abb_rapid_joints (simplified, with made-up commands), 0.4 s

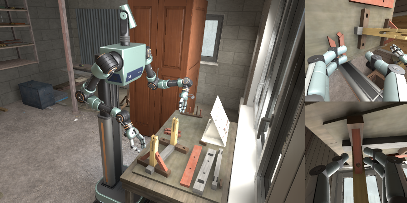R joints -47 -3 126 -7 -43 -80, 302 -246 131, 59 -7 -80, 16 99 3, 31, tips 0 -25 146, 12 24 147, -12 24 147. L joints 1 26 107 63 -98 100, 420 213 234, 2 -59 -81, -9 -81 59, 38, tips 0 28 145, 12 -28 147, -12 -27 147. Torso joints 879. Base. Camera 781 -1169 915, -37 84 -40, 91 41 3
T_ROB_R: MoveAbsJ [-46.7,-3.1,126.1,-6.8,-42.8,-79.7], v10, fine, tool0;
T_ROB_R: g_MoveTo 31.4;
T_ROB_R: Set_thumb [0.0,-24.8,145.6];
T_ROB_R: Set_index [11.5,23.7,146.9];
T_ROB_R: Set_middle [-11.5,23.8,146.8];
T_ROB_L: MoveAbsJ [1.2,26.0,106.9,63.1,-97.7,100.4], v10, fine, tool0;
T_ROB_L: g_MoveTo 38.5;
T_ROB_L: Set_thumb [0.0,28.1,145.3];
T_ROB_L: Set_index [11.5,-27.7,147.1];
T_ROB_L: Set_middle [-11.5,-27.2,147.1];
Set_torso [878.7];
Set_base [0.0,0.0,0.0];

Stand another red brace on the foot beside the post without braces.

T_ROB_R: MoveAbsJ [-46.4,-3.1,127.8,-6.9,-44.9,-79.6], v30, fine, tool0;
T_ROB_R: g_MoveTo 31.3;
T_ROB_R: Set_thumb [0.0,-24.5,145.5];
T_ROB_R: Set_index [11.5,23.5,146.9];
T_ROB_R: Set_middle [-11.5,24.0,146.8];
T_ROB_L: g_MoveTo 38.4;
T_ROB_L: Set_thumb [0.0,28.2,145.3];
T_ROB_L: Set_index [11.5,-28.1,147.0];
T_ROB_L: Set_middle [-11.5,-27.9,147.0];
Set_base [0.0,0.1,0.0];
